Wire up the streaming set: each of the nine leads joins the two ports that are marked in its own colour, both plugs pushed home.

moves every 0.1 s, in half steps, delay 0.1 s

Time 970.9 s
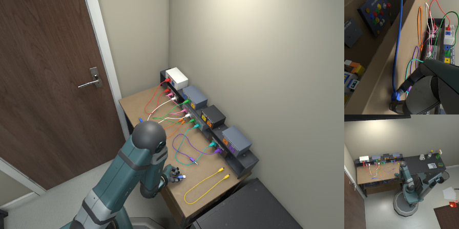C549 R518740352582557507487506599005t515531625i516557625m507544566e489617330

R505506516478474464500
R505504516478474464500
R505504514482480473500
R502502506492490486500
hold
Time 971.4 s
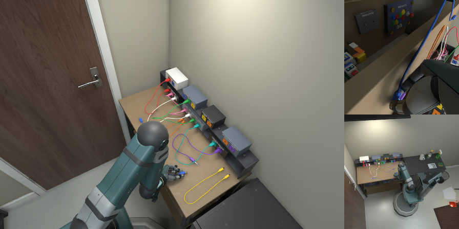C549 R519740356592537516474526593004t515532625i516558626m507544567e490623334

hold
Rt502510497i501495498
Rt503517495i502488496
Rt503524491i503481492m500500499
Rt503524490i504479491m500500498
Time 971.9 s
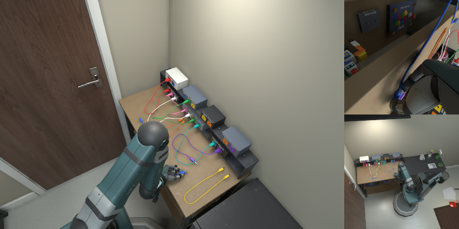C549 R519740356592536516473526593003t516534624i516558626m507544567e490623334

Ri504478491m500500497
Rt503523491
R500504500498500501500m500500498
R500502500
R505486504
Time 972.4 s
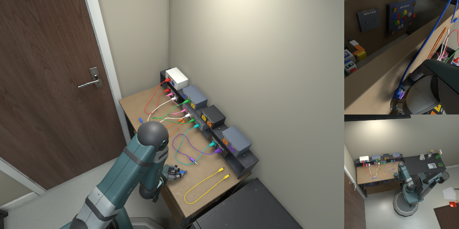C549 R519740356592536516473526593002t515535624i518558626m507544564e489622334

R512464509500502503500
R516440518500502503500
R518426524498500504500t504516495i500483494m500501499
R521414534498500504500t504510497i498489496
R523404543499500506500i499489496
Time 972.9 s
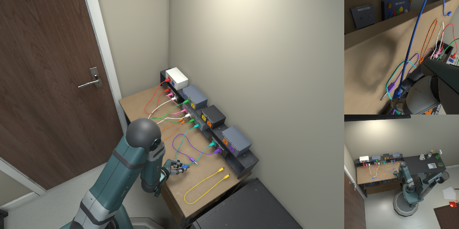C549 R523726361591539515473527593002t515535624i517559626m507545563e479604322

R520402553498498507500
R515404559498496507500
R509406566500496507500t501512496i502488496
R502408569500494507500t501514495i503486495
R494410572501492504500t500512496i502488496
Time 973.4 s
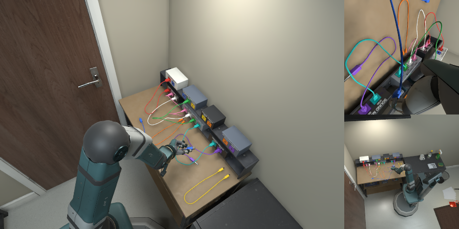C549 R527700376588544517469526592003t518535624i516559626m507545562e463589305

R490414573501492504500t500514495i502485495
R484418578504492505500t501516495i502483494
R476422581505490504500t501518494i503481493
R468428584507488502500t502520492i504479491
R464436585508488501500t501522491i504477490
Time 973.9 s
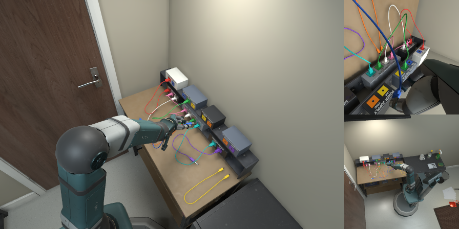C549 R523678397585547526461522589002t517535624i516559626m507545562e456587301

R456446588510486500500
R449456591513486500500
R446470594514486502500t504521491i499476489
R441484595516486501500
R438498597516486501500t508521492
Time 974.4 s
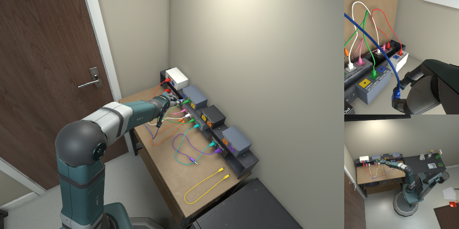C549 R511665422580544540450513586001t513536623i520559626m507545562e456589309

R437510595516486501500
R438524594514488502500i502477490
R440536593514488502500
R442548589512490503500
R447556585511490504500t505522491i497476489
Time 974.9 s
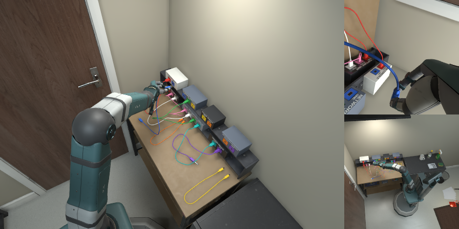C549 R493672450574540555440500580000t515536624i525558626m507545562e456599327

R456564584508492504500
R466570584505494504500t508521491
R480574583504496505500t509522491i502477490
R498576580
R515570569503500500500t502522491i504478491
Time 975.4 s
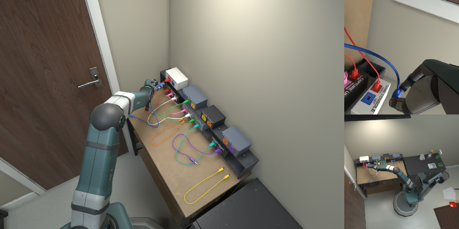C549 R487688471570540560437495577002t522535624i516558626m507545562e456619347

R527560559503502500500t498521491
R533548547501504502500
R535538536501504502500t497521492i502476490
R531530527
R521522522502502499500t499518493i501479491
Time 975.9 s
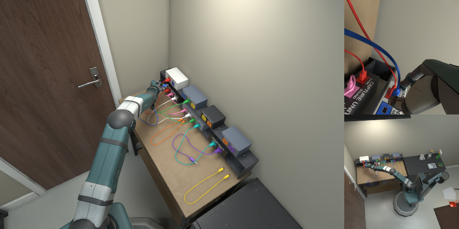C549 R494702484571540558439493579002t520536624i517559626m507545562e460638356

R511512512t499512496i501486495
Rt499510497i501489496
Rt499510497
hold
Rt499511497
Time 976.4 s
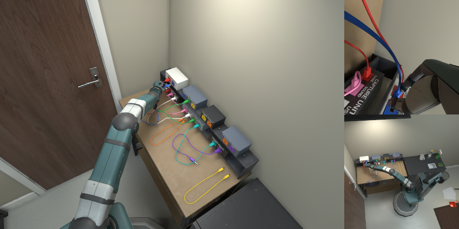C549 R496704487571539558440493579003t519534624i516559626m507545562e461641357

hold
R501498502494500499500
R504496505488498497500
R505496504485498494500
R505498504484496492500
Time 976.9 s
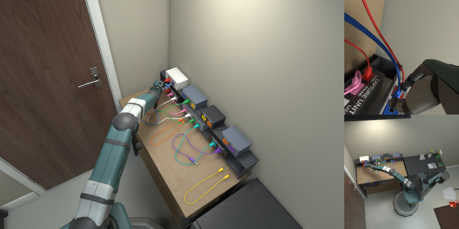C549 R497703487572541556439499579003t518534624i516559626m507545562e461642358

R505498504484496495500
R505496506484496495500
R506496505489498496500
R505498504t499511496
R507500502
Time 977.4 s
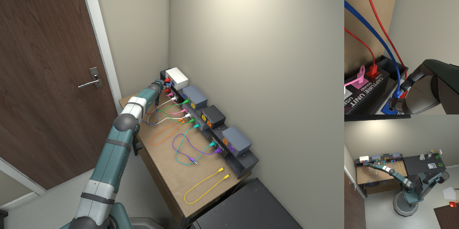C549 R498703488572545553437512577003t518534624i516559626m507545562e461645358

R508500504
R508498507
R509498506t500512496
R512498506t500515495i502486495
R513500508502502499500t500517494i503484494
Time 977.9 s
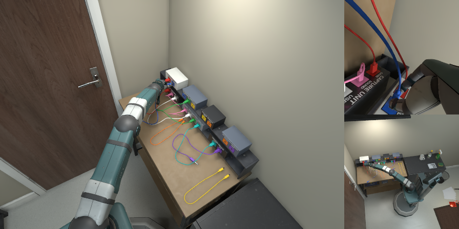C549 R500703489573544552437512577003t517534624i516559626m507545562e462647359

R509502506t500519493i503481493
Rt501521492i504479492
R504500502500500500500t501523491i504477491
hold
Ri501477490
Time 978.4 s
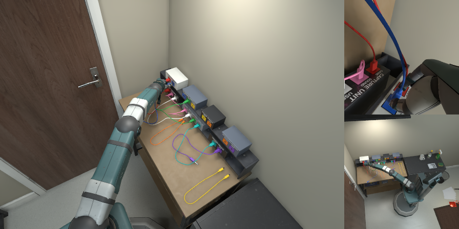C549 R501702490573544552438512577002t514535623i519559626m507545562e462648359

R506502501t504522492
R503502500
R500500497
R498502497508500501500
R498504494537504502500
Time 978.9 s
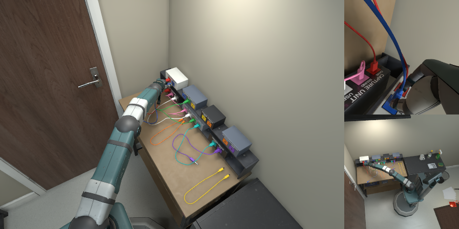C549 R500703489573543553438510578002t515535624i516558626m507545562e462647359

R498508491564506504500t503516494i503484494
R502506489561504504500t503515495i503485495
R504504495534502502500t503517494i503483494
R506500501t503520493i503480492
R507498502t502514496i502485495
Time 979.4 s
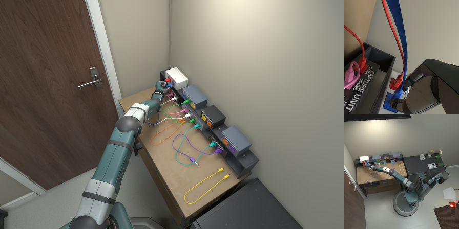C549 R501703489574524563441479578002t516535624i516559626m507545562e463648359

R508500504t502510497i502489496
R509500506t502511496i502488496
R511500504500502500500t501514495i502485494
R513500508t502516495i503483494
R513500508t501518494i503481493
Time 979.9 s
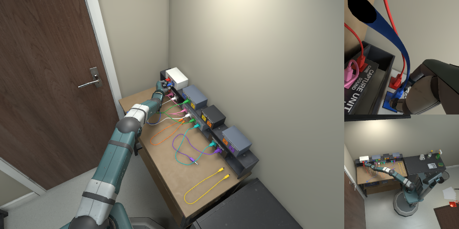C549 R502703489574523563441479578002t516535624i516559626m507545562e463650359

R501502502500500500500t502521492i504478491 B500500500
R503502500t502522491i503477490
hold
R503500500i502476490
hold
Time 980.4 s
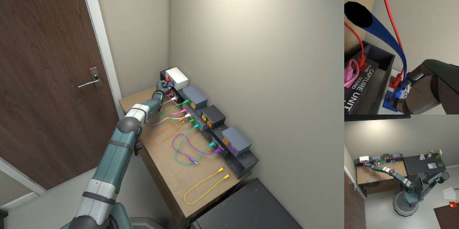C549 R502702489574523563441478578001t517536624i524558626m507545562e463649359

R501504502
Rt504521492i499476489
Rt505522491i500475488
Rt505526489i502471486
R506498501t507527488i506472487
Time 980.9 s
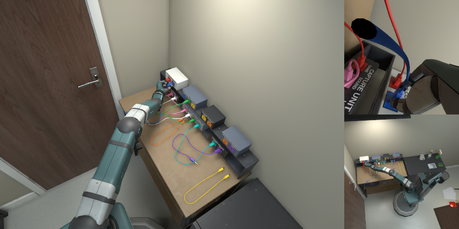C549 R502703489574523563441479578002t515535624i516559626m507545562e463650359

hold
R507500502
R508500501
hold
R510500503
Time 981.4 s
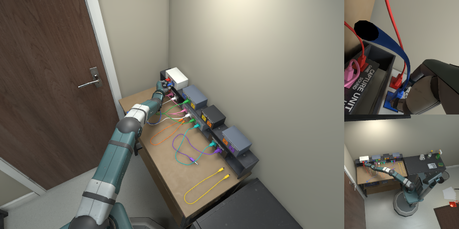C549 R502703489574523563441479578001t515536624i516559626m507545562e463650359

R511500504
hold
R512498506
R514498505
R514500505502502499500
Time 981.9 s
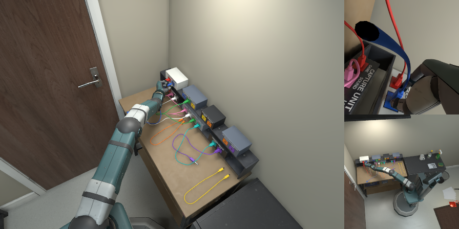C549 R502703489574523563441479578001t515536624i516559626m507545562e463650359

R515500506
R516500508501502502500
hold
hold
hold
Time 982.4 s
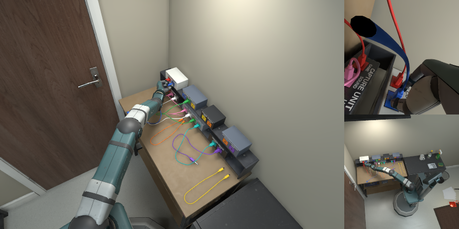C549 R502703490574523563441479578001t515536623i516559626m507545562e463651359

R508498501
R503498498500500500500t506519493i504480492
R503498498t502507498i501493498
Rt500499500i499501500
Rt499496500i498502500
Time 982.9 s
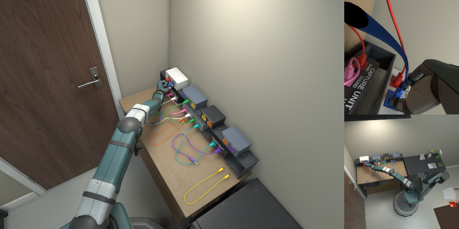C549 R503703489574523563441479578003t515536624i516561626m507545562e463650359

R503500498t500494500i499503499
R495500496t500493501i499504499m500499505
R489500496t500496501m500499504
R485502494500498500500m500500506
R485504494i500499500m500500503
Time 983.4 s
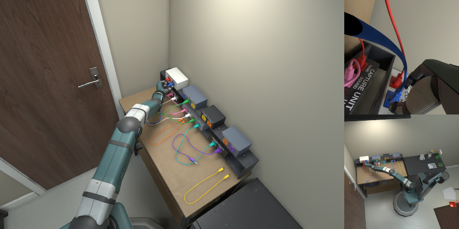C549 R501703488574523563441479578012t515528624i515567626m507544567e463648359

Rm500498505
Rm499498504
R503498500t501506500i501494500m499500505
hold
Rt500505500i500494500
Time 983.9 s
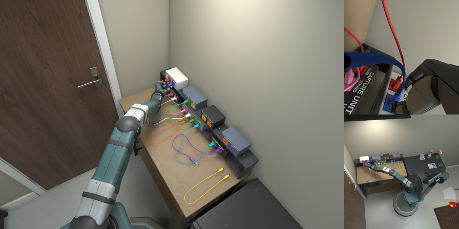C549 R500703488574523563440479577005t515532625i516562626m506543573e462648359

Ri501494500
Rt500505498i501494498
R500500500t501514495i502487495m500500498
Rt502522491i503480491m500500497
Rt503523491i504479491
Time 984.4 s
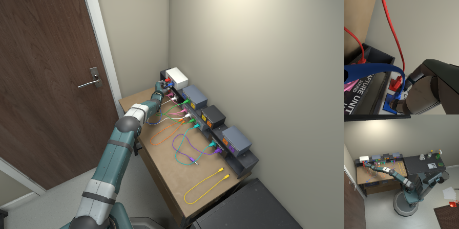C549 R500704488574523563440479577002t515534624i516559625m506544572e462648359

Ri504479491m500500497
Rm500500497
Ri497479490m500500497
Rm500500497
hold
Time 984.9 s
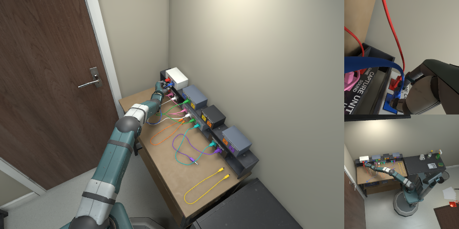C549 R500704488574523563440479577001t514535624i517558625m506544567e462648359

Rt505522492i502479491m500500497
hold
R499498498m500500497
Ri498478490
R497500500
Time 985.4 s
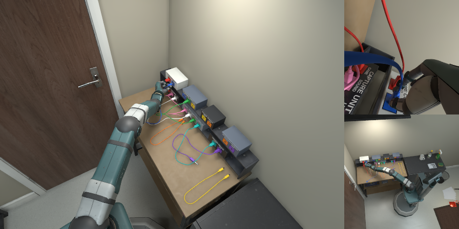C549 R500703488574523563440479577001t516535624i521558626m506544564e462648359

Rt504522491i499478490m500501499
Rt507522491i504480491
hold
Rt507528487i504473487
R500498500t507530486i504472486
R503498500
hold
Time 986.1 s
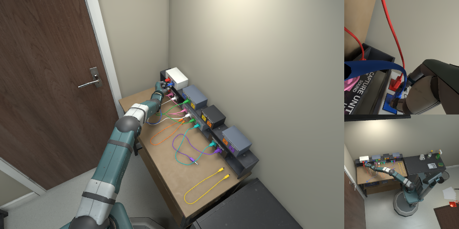C549 R500703488574524563440479577002t515535624i517558625m506545563e462648359

R504498502
hold
R505500504
hold
R507498502
R508498504
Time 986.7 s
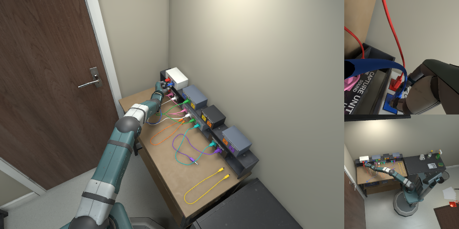C549 R500703488574524563440479577001t515535624i517558625m506545563e463648359

R509498506
R509500506
R510500507
R512500506503502500500
R513500508
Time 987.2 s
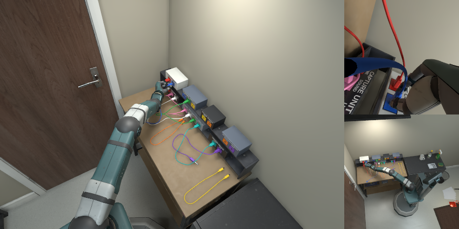C549 R500703488574523563440479578001t515535624i517558625m506545563e463649359

R513500508
R516498508t503529486i505471485
hold
R516500508
hold
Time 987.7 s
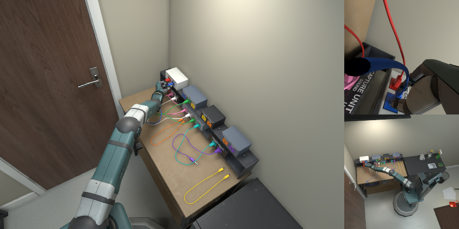C549 R501703489574523563441479578001t514535623i517558625m506545563e463649359

hold
R505498504500500500500
R499498498t503521492i503479491
R499498498t501507498i501493498
Rt500499500i499501500
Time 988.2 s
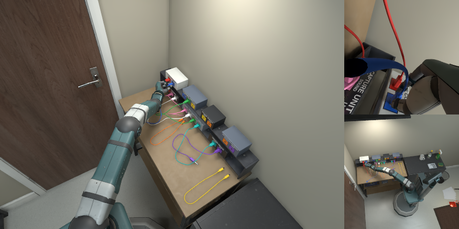C549 R501703488574523563441479578002t514535623i518559625m506545563e463648359

Rt500497500i499503500
R502500499500500500500t500495500i499504500
R499500498t500494500i499505499m500498503
Rt501496501i499505500m500499503
Ri499502500m500499507
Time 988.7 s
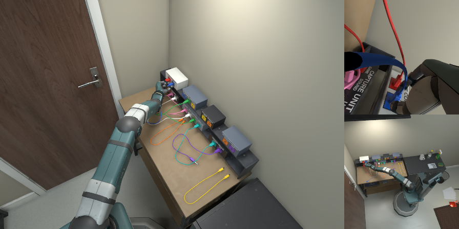C549 R501703488574523563441479577010t514529624i516564625m506544564e463648359

hold
hold
R502500499m500500502
R498500497m500500502
R492500496m500500502
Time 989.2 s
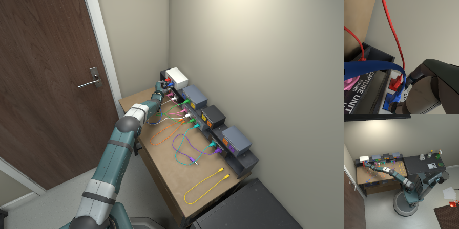C549 R500703488574523563440479577012t515528624i515566625m506543571e463648359

R486500495500498500500m500500502
R487502492m500500502
R487502492m500500502
R488500494500498500500
hold
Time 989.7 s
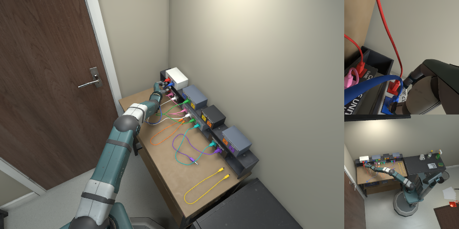C549 R497704486573523564439479577011t515528624i515566625m506543573e461645359

hold
Rt500505500i500496500
hold
Rt500505500i500495500
Rt500505500i500495500
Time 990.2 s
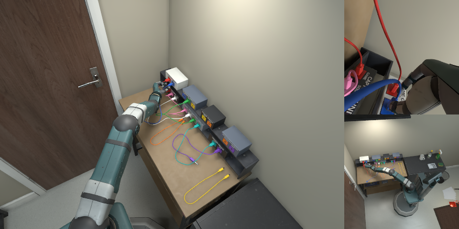C549 R496703486573523564439479576006t515532624i516563625m506543574e461645358

Rt500505500i500495500
Rt500505500i500495500
Rt500505500i501495500
Rt500499500i501495500
Ri501494500
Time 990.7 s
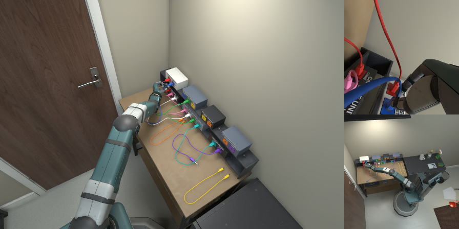C549 R496704486573523564439479577000t515538625i516556626m506543574e461645358

R500500500t501507498i501493498
Rt501515495i502489495m500500497
Rt502520493i503485493
Rm500500497
Rm500500497
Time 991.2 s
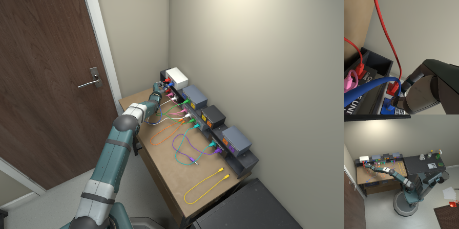C549 R497704486573523564439479577000t516539624i519554626m506543571e461645358

Rt500512496i499489496m500500497
Rt500510497i498492497m500500497
R500500500t500511497i499491497m500500497
R503498500m500500497
R504498502i501490496m500500497
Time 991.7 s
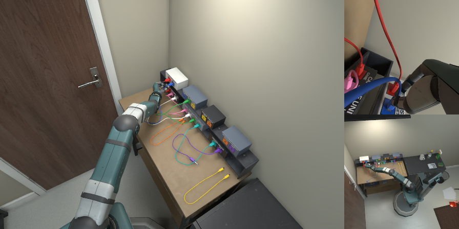C549 R496704486573523564439479577000t515539625i517554626m506543567e461645358

Rt501512496i501488496m500500497
R507500502t502514495i502486495m500501498
R507498502t502516494i502484494
R508498504500500500500t503519493i503482492m500501499
Rt503521492i504480491m500501499
